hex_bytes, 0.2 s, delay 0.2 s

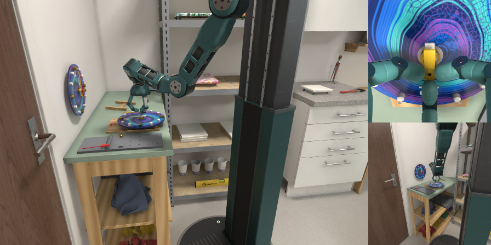R -226 400 1130, -9 100 -1, -37 -5 -93, 12, tips 0 -15 137, 13 8 137, -11 6 136. Base. Camera 1330, 0 38 93, 100 0 0

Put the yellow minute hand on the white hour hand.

8187F684C8027FE81EFFF800800800800800800800800800800800800
